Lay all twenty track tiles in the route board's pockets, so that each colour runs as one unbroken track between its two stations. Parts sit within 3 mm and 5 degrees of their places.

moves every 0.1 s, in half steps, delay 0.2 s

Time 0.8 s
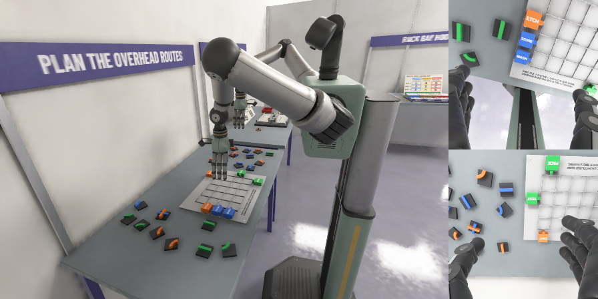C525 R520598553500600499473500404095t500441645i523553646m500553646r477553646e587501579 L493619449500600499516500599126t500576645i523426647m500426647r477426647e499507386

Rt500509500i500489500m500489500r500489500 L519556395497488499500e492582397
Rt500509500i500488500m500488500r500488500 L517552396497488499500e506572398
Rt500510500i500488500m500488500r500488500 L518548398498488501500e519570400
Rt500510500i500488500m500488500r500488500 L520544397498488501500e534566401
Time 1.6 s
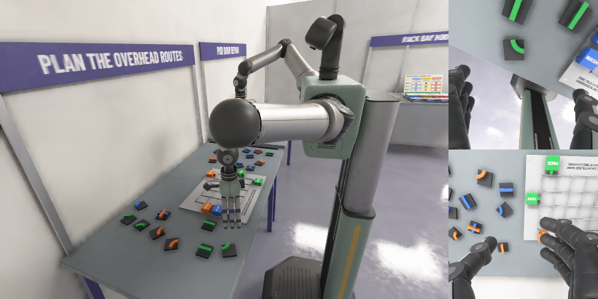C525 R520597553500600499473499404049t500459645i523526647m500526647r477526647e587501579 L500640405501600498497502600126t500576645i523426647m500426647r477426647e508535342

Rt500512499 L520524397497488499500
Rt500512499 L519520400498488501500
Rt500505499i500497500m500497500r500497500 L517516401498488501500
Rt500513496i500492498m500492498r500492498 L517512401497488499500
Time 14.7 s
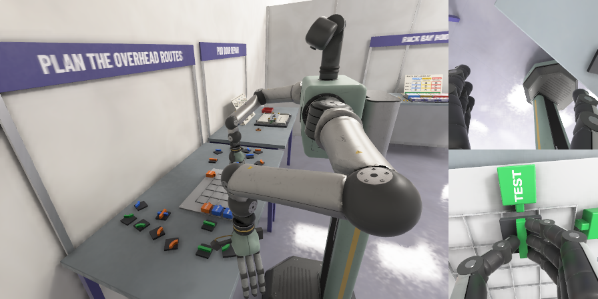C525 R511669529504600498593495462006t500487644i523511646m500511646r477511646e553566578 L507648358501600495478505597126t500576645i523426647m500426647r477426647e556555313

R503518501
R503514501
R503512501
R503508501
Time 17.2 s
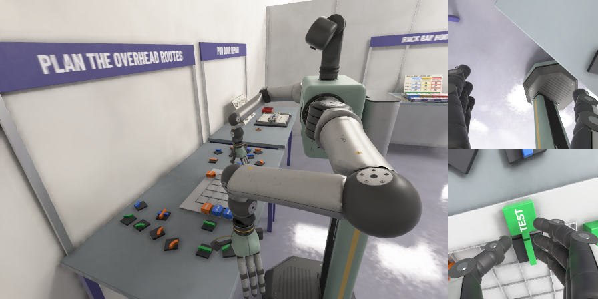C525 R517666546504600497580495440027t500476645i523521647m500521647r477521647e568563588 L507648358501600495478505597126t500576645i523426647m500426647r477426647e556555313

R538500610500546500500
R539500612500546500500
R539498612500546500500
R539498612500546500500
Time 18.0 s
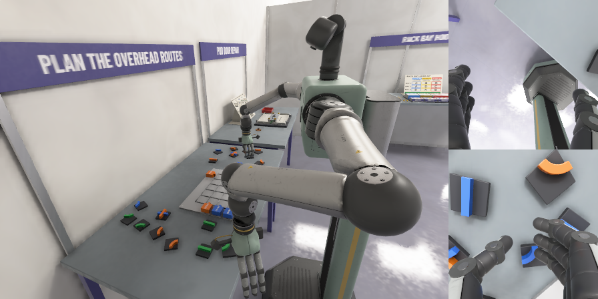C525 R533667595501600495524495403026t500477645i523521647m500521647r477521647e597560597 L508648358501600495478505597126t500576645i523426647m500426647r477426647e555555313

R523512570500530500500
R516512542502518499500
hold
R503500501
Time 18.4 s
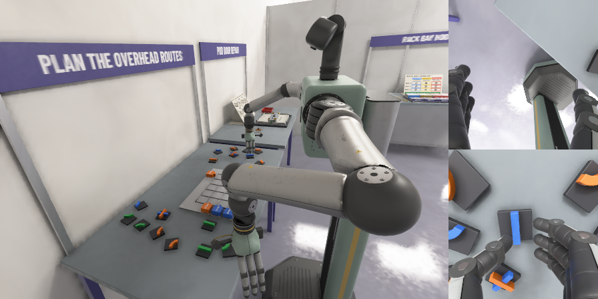C525 R538670611500600495501495400026t500477645i523521647m500521647r477521647e599560597 L508648359501600495478505597126t500576645i523426647m500426647r477426647e555555313

R502498499501500502500
R502498499
hold
hold
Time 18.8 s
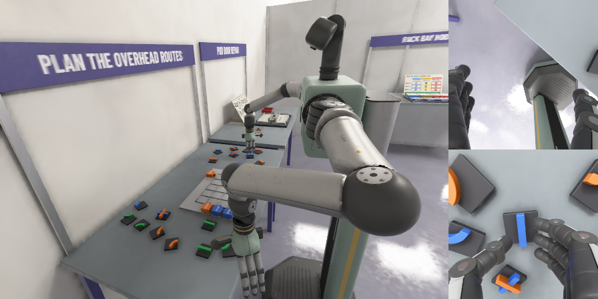C525 R538670612500600495500495400026t500477645i523521647m500521647r477521647e600560597 L508648358501600495478505597126t500576645i523426647m500426647r477426647e555555313

hold
R501498497
R500498496
R501498497
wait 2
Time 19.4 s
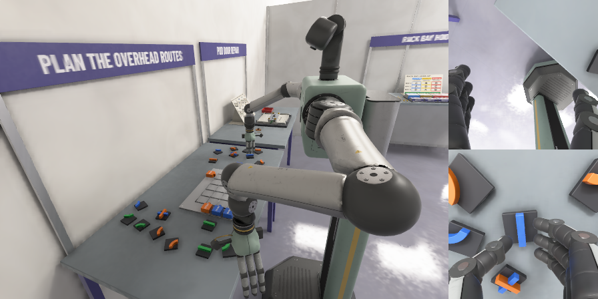C525 R538670611500600495501495400026t500477645i523521647m500521647r477521647e600560597 L508648358501600495478505597126t500576645i523426647m500426647r477426647e555555313

R503512501t500503500i500496500m500496500r500496500
R504526502t500505500i500495500m500495500r500494500
R503530501t500505500i500495500m500495500
R503524501t500505500i500494500m500494500r500494500
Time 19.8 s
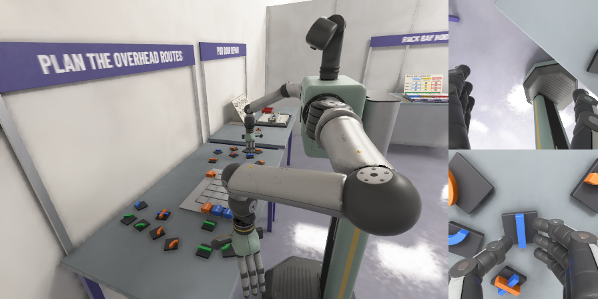C525 R538673611500600495501495400022t500479645i523519647m500519647r477519647e598561597 L508648358501600495478505597126t500576645i523426647m500426647r477426647e555555313

R502516499t500505500i500494500m500494500r500494500
R502508499t500505500i500494500m500494500r500494500
R502502499t500505500i500494500m500494500r500494500
Rt500501500i500497500m500497500r500499500
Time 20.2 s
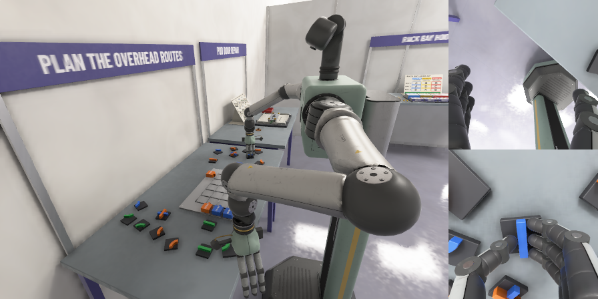C525 R538677612500600495501495400010t500484645i523513647m500513647r477512647e597563597 L507648358501600495478505597126t500576645i523426647m500426647r477426647e555555313

Rt500508497i500495498m500495498r500495498
Rt500517492i500492496m500492496r500491496
Rt500523488i500488494m500488494r500487494
hold
Rt500522489i500488495m500488495
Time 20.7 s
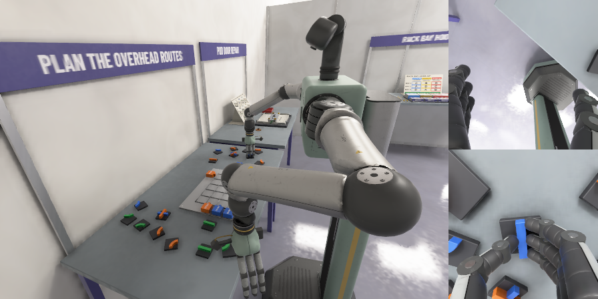C525 R538677612500600495501495400006t500486645i523511647m500510647r477510647e597563597 L507648358501600495478505597126t500576645i523426647m500426647r477426647e555555313

R502494499r500487495
R502484499
R502464499
R502452496500498500500
R496450477500494500500
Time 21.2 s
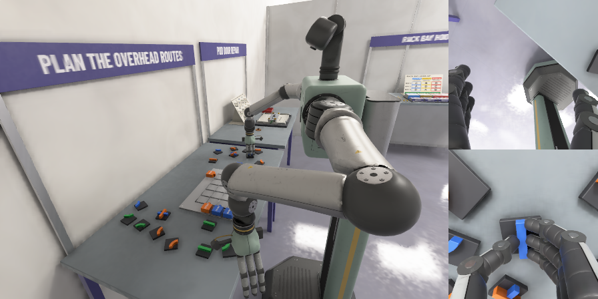C525 R538675612500600495501495400006t500486644i523510646m500510647r477510647e599562597 L507648359501600495478505597126t500576645i523426647m500426647r477426647e555555313

R490460452500490500500
R478472417500482500500
R474484390499474498500
R471492378499472498500e463498497
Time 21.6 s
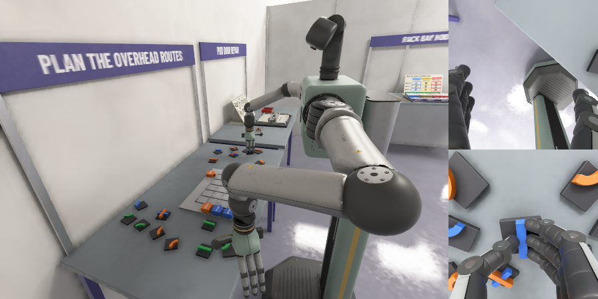C525 R537666604500600495506495400006t500486644i523510646m500510647r477510647e601559598 L508648359501600495478505597126t500576645i523426647m500426647r477426647e555555313

R471496375500470500500
R469496379500470500500
R471498378500472500500
R471500378500472500500
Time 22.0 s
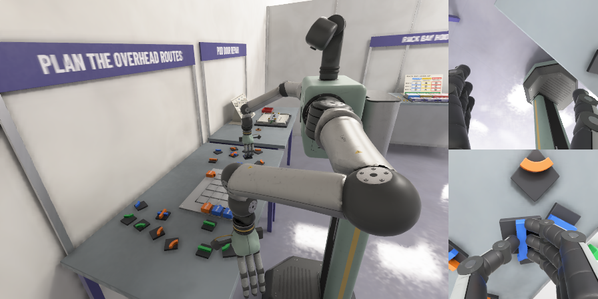C525 R530664578501600496528496404006t500486644i523510646m500510647r477510647e591560596 L507648358501600495478505597126t500576645i523426647m500426647r477426647e555555313

R472500377497470499500
R471498378497472499500e413512468
R471498378500472500500e405512459
R470498380500472500500e406514452
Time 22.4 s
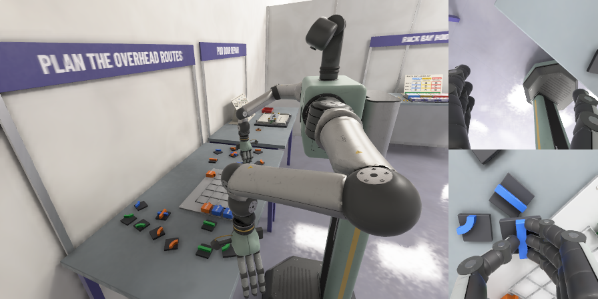C525 R523664552502600495548495412006t500486644i523510646m500510647r477510647e575563591 L507648358501600495478505597126t500576645i523426647m500426647r477426647e555555313

R471500378498470501500e398502440
R471498378498470501500e394490428
R471498382500472500500
R471498382500472500500e407498411
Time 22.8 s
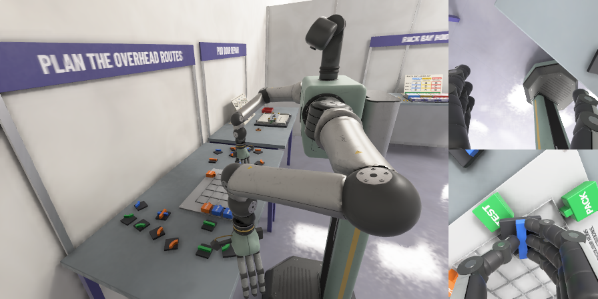C525 R517664525503600496566495425006t500486644i523510646m500510647r477510647e553564579 L507648358501600495478505597126t500576645i523426647m500426647r477426647e555555313

R471498378500470500500e411490402
R469498379498470501500e420494394
R473502381500472500500e432504391
R473504381501472502500e441506386
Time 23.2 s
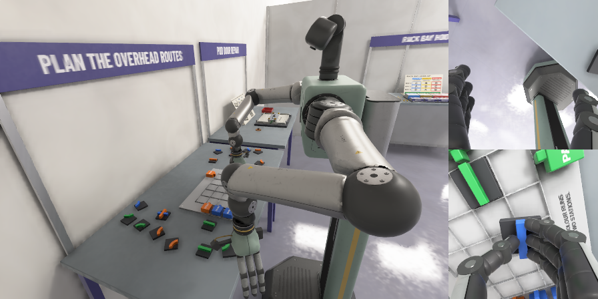C525 R510664498504600497580495441006t500486644i523510646m500510647r477510647e534563558 L507648358501600495478505597126t500576645i523426647m500426647r477426647e555554313

R473506385498472501500e453506391
R480508412498480501500
R489508446498488501500
R494504475498494501500
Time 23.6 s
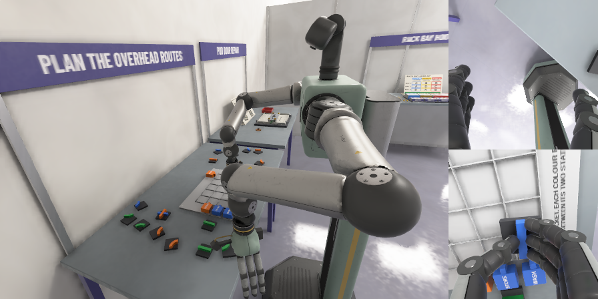C525 R504666473505600498591495459006t500486644i523510646m500510647r477510647e524564535 L507648358501600495478505597126t500576645i523426647m500426647r477426647e556555313

hold
hold
hold
R503498501501500502500
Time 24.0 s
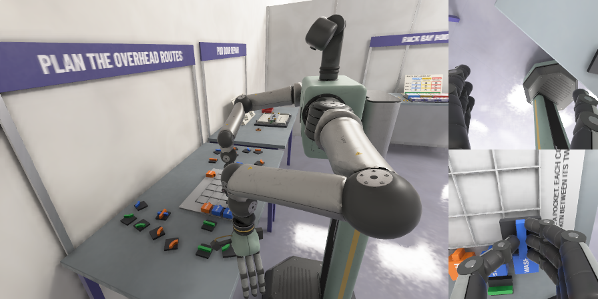C525 R502667468505600498592495462006t500486644i523510646m500510647r477510647e523565532 L507648358501600495478505597126t500576645i523426647m500426647r477426647e555555313

hold
R504500500
R506504499
R506512499498498501500
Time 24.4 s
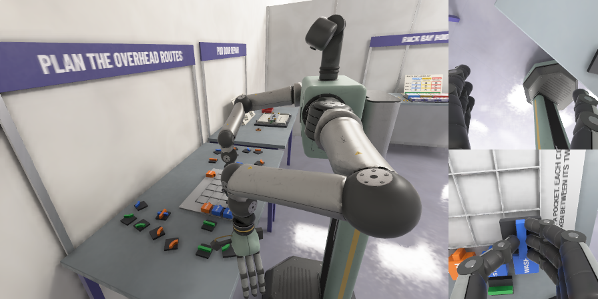C525 R502667468504600498592495462006t500486644i523510646m500510647r477510647e523565532 L507648358501600495478505597126t500576645i523426647m500426647r477426647e555555313

R504520500
R503524501
R503522501
R503518501
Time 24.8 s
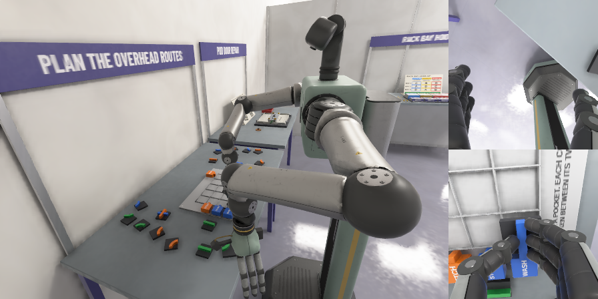C525 R503670467504600498593495463006t500486644i523510646m500510647r477510647e523568531 L507648358501600495478505597126t500576645i523426647m500426647r477426647e555555313

R501514502
R503508501
R503502501
hold
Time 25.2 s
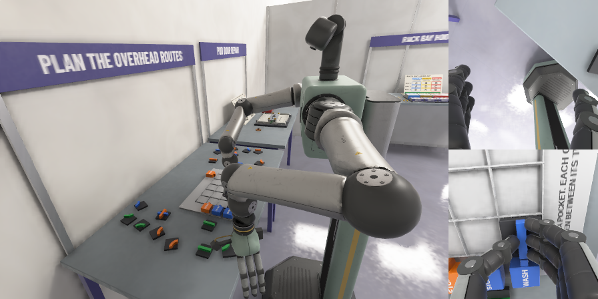C525 R503674467504600498593495463006t500486644i523510647m500510647r477510647e524570530 L507648358501600495478505597126t500576645i523426647m500426647r477426647e555555313

hold
Rt500511496i500494498m500494498r500493498
R503498501t500499500i500499500m500499500r500499500
Ri500501500m500501500r500501500
hold
Rt500500499i500501500m500501500r500501500
Rt500499500i500501500m500501500r500501500
Rt500495500i500506500m500506500r500505500
Rt500491500i500509499m500509499r500510499
R504498502t500490500i500508500m500508500
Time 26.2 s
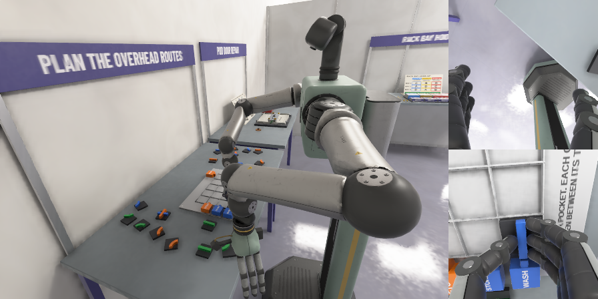C525 R503674467504600498593495463011t500484645i523513647m500512647r477512647e524570530 L507648358501600495478505597126t500576645i523426647m500426647r477426647e555555313

R505500504t500490500r500505500
Ri500502500r500502500
Rt500496500
hold
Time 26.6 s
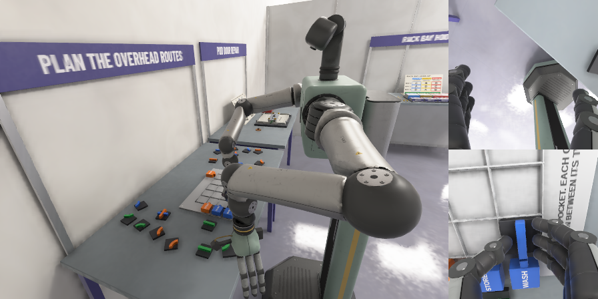C525 R503674467504600498593495463028t500475644i523521647m500521647r477521647e524570531 L507648358501600495478505597126t500576645i523426647m500426647r477426647e555555313

Rt500499501
R503490501t500500501
R503474501
R507466512500508500500t500503500
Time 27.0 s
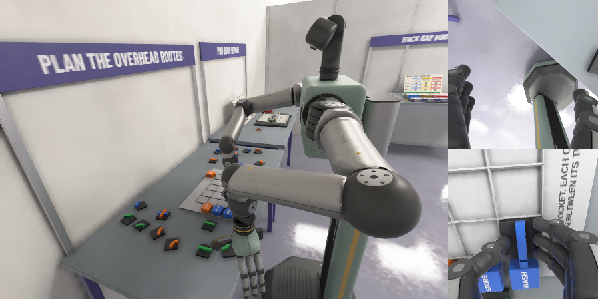C525 R503674468504600498593496463031t500472645i523521646m500521647r477521647e524569531 L507648358501600495478505597126t500576645i523426647m500426647r477426647e555555313

R514466531500520500500t500504500
R529474560499536498500t500504500
R543482586499554498500
R552492606500566500500
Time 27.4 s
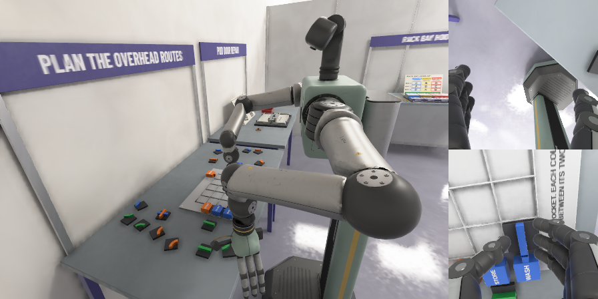C525 R506667474504600497586495450028t500475645i523521646m500521647r477521647e526566540 L507648358501600495478505597126t500576645i523426647m500426647r477426647e555555313

R553496608498570501500e563504609
R553498611500570500500e571496607
R552498609500568500500
R552500609500570500500
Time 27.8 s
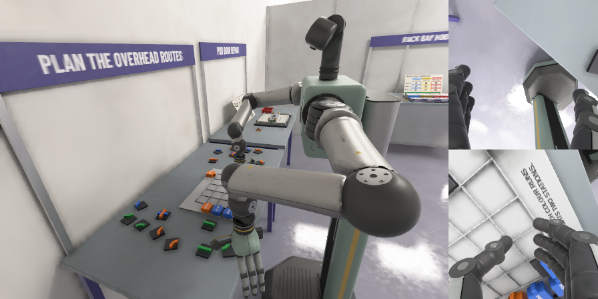C525 R517666497502600495551495414026t500477645i523521646m500521647r477521647e539567564 L507648358501600495478505597126t500576645i523426647m500426647r477426647e555555313

R552500606500570500500
R553500608499570498500
R552498609499568498500
R550498607500568500500e612484559
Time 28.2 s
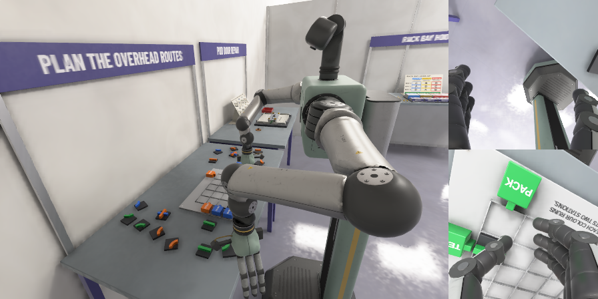C525 R528666524499600495494494400026t500477645i523521646m500521647r477521647e561567584 L507648358501600495478505597126t500576645i523426647m500426647r477426647e556555313

R553500608500570500500e616480549
R553500608500570500500e617478539
R553500608500568500500
R550500607500568500500
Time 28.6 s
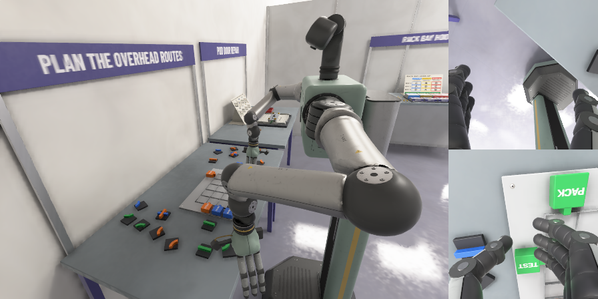C525 R538666545497600495450494414026t500477645i523521646m500521647r477521647e587563595 L508648358501600495478505597126t500576645i523426647m500426647r477426647e555555313

R550502607500570500500
R550504607500570500500
R552508609500570500500
R544512593500560500500
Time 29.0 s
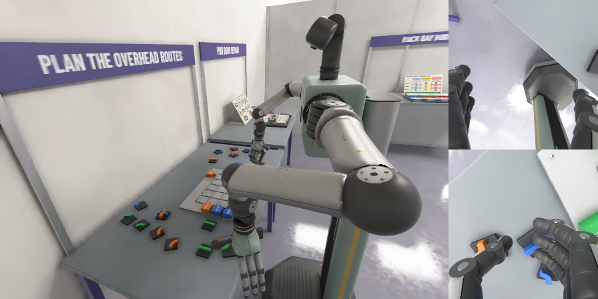C525 R548667568495600497413495450026t500477645i523521646m500521647r477521647e610559598 L508648358501600495478505597126t500576645i523426647m500426647r477426647e555555313

R533516567502542499500
R517512536502524499500
R507506515
hold
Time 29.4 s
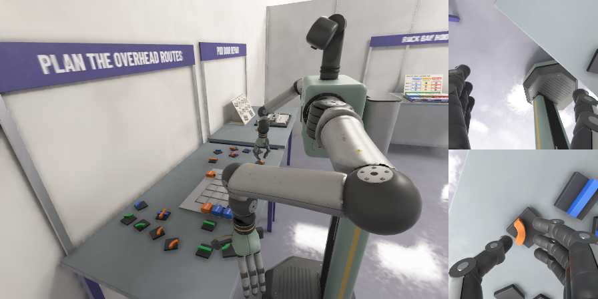C525 R555670584495600499402495482026t500477645i523521646m500521647r477521647e619557597 L508648359501600495478505597126t500576645i523426647m500426647r477426647e555554313

hold
hold
hold
R502498499
R501498497
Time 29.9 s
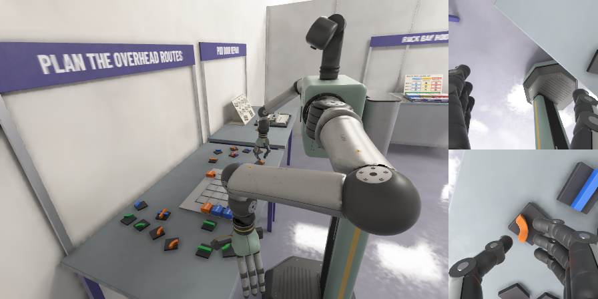C525 R555670584495600499402495482026t500477645i523521646m500521647r477521647e619557597 L508648358501600495478505597126t500576645i523426647m500426647r477426647e555554313

hold
hold
hold
R501514497t500504500i500497500m500496500r500497500
R498528497t500505500i500495500m500494500r500495500
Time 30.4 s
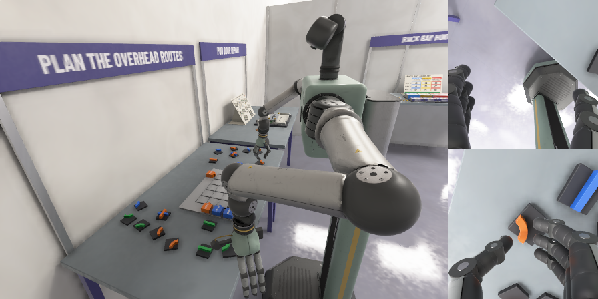C525 R555670583495600499402495482026t500477645i523521646m500521647r477521647e619557597 L508648358501600495478505597126t500576645i523426647m500426647r477426647e555554313

R498530497t500505500
R500522500t500505500i500495500m500494500r500495500
R502516499t500505500i500495500m500494500r500495500
R502510499t500505500i500495500m500494500r500495500
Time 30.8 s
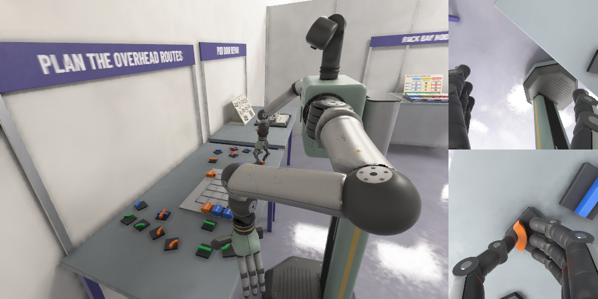C525 R555676583496600499402496482015t500482645i523516646m500515647r477516647e616559597 L507648358501600495478505597126t500576645i523426647m500426647r477426647e555554313

Rt500505500i500495500m500494500r500495500
Rt500501500i500495500m500499499r500495500
Ri500495500r500495500
Rt500499500i500495500r500495500
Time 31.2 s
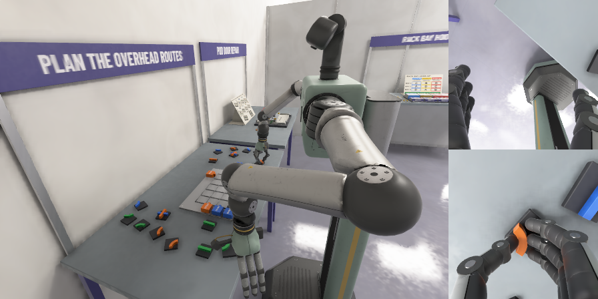C525 R555677583495600500402495482009t500485645i523511647m500512648r477511647e615559597 L508648358501600495478505597126t500576645i523426647m500426647r477426647e555554313

Ri500495500r500495500
Rt500508497i500497498m500494498r500497498
Rt500517492i500494496m500490496r500494496
Rt500523489i500491495m500487495r500491495
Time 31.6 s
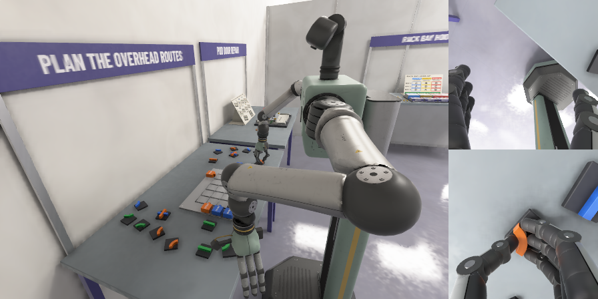C525 R555677583495600500402495482009t500485645i523505646m500512647r477506647e615559597 L508648358501600495478505597126t500576645i523426647m500426647r477426647e555554313

Rm500487495
Rt500520490m500486495r500491496
R502498499m500486494
R502492499
R503484501
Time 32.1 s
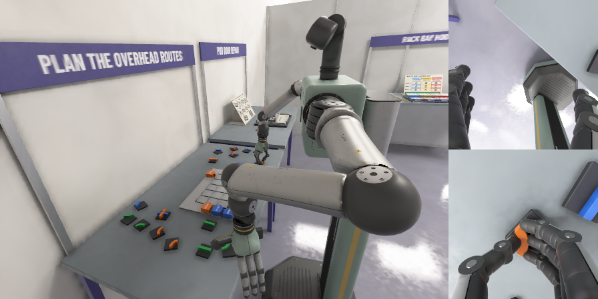C525 R555677583495600499402495482006t500488644i523505645m500512647r477506646e615559597 L508648358501600495478505597126t500576645i523426647m500426647r477426647e555555313

R503466501
R498452497
R484452484
R465460469500498500500
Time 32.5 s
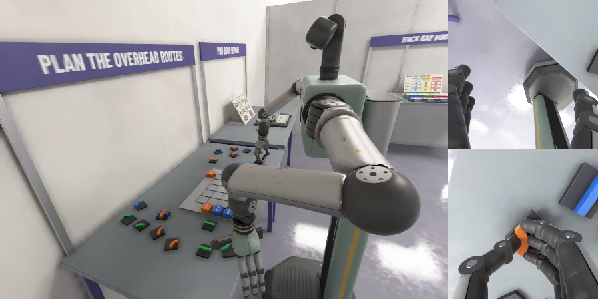C525 R555671583495600499402495482006t500488644i523505645m500512647r477505646e618557597 L508648358501600495478505597126t500576645i523426647m500426647r477426647e555554313

R438472447500494500500
R416482427500492500500e402514503
R407492418500492500500e379512496
R406496417500492500500
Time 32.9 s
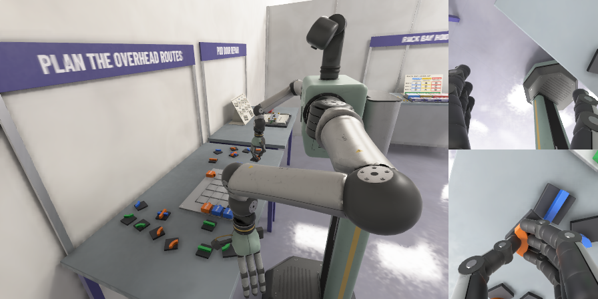C525 R542665572495600499402495479006t500488644i523505645m500512647r477505646e606559598 L508648358501600495478505597126t500576645i523426647m500426647r477426647e555555313

R407498416500492500500
R411498418500492500500
R409498419500492500500
R407498418501492502500
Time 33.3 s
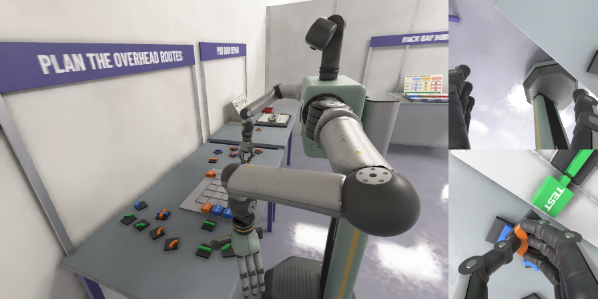C525 R522664554495600499404495473006t500488644i523505645m500512647r477505646e580562593 L507648358501600495478505597126t500576645i523426647m500426647r477426647e555555313

R408498420501494502500e393510443
R407498418501494502500e395504435
R409498419500492500500
R409500419498492501500
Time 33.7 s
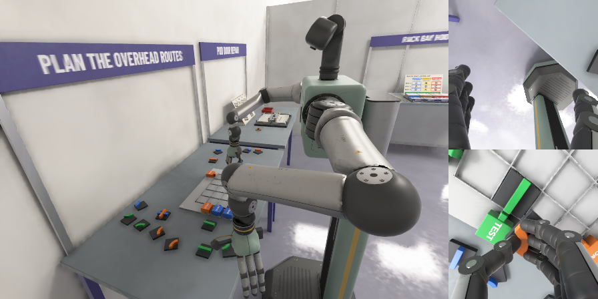C525 R501664536495600499405495468006t500488644i523505645m500512647r477505646e556565581 L507648358501600495478505597126t500576645i523426647m500426647r477426647e555555313

R409502422499492503500
R414506426501492502500
R434506441m500485493
R458508462499496503500
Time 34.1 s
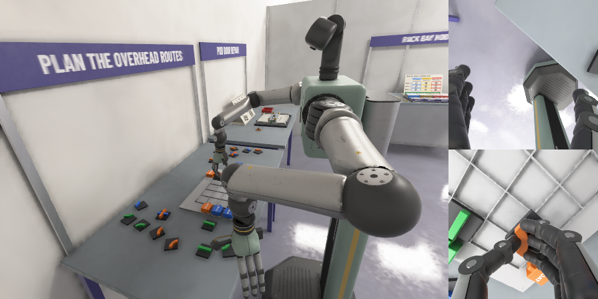C525 R481665519496600498407495462006t500488644i523505645m500512647r477505646e538567562 L507648358501600495478505597126t500576645i523426647m500426647r477426647e556555313

R482504485499498503500
hold
R504498502
hold
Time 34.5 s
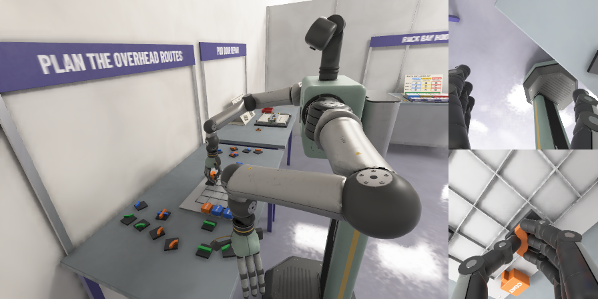C525 R475667513495600498408495461006t500488644i523505645m500512646r477505645e534568556 L507648358501600495478505597126t500576645i523426647m500426647r477426647e556555313

hold
hold
R503518501498496501500e496504493
R504534500498494501500
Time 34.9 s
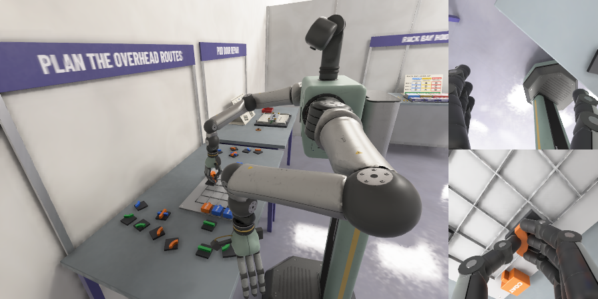C525 R475667513495600498408495461006t500488644i523505645m500512646r477505645e534568556 L507648358501600495478505597126t500576645i523426647m500426647r477426647e556555313

R504532500
R503522501
R503516501
R503512501
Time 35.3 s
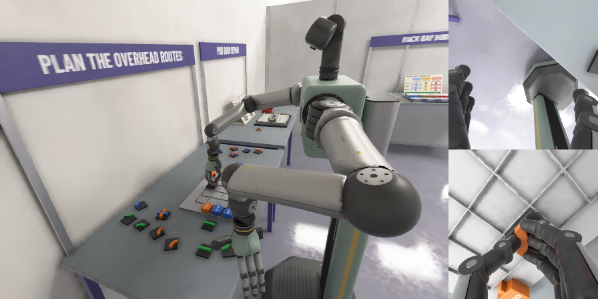C525 R475673513495600497409494459006t500488644i523505645m500512646r477505645e534571554 L507648358501600495478505597126t500576645i523426647m500426647r477426647e556555313

hold
R503504501
hold
hold
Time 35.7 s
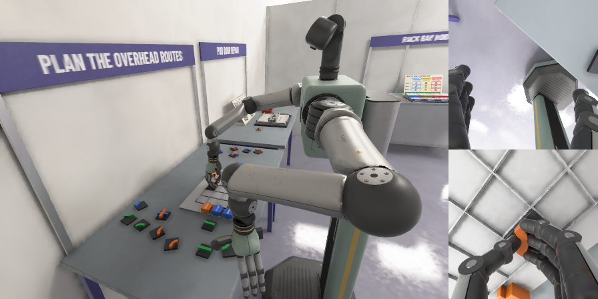C525 R475675513495600497409494459006t500488644i523505645m500512646r477505646e534572554 L507648358501600495478505597126t500576645i523426647m500426647r477426647e556555313

Rt500510496i500495498m500492497r500496498
R503498501t500499500i500499500m500499500r500499500
Ri500501500m500501500r500501500
hold
R503500501t500499500i500501500m500501500r500501500
Ri500501500m500501500r500501500
Rt500495500i500506500m500505500r500506500
Rt500489500i500513500m500508500r500514500
Rt500487501i500513501
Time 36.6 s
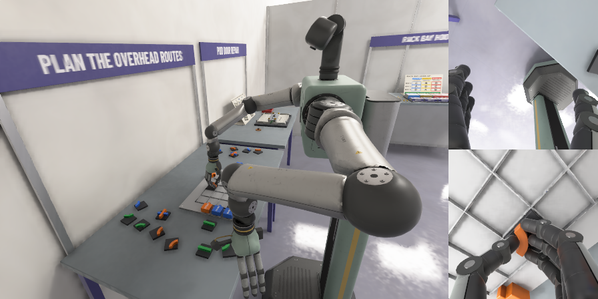C525 R475675513495600497409494459012t500486644i523508646m500515647r477508646e534572554 L508648358501600495478505597126t500576645i523426647m500426647r477426647e556555313

Rt500487501m500503500
R502490503t500489501
R504476502t500491501
R507466512t500499501
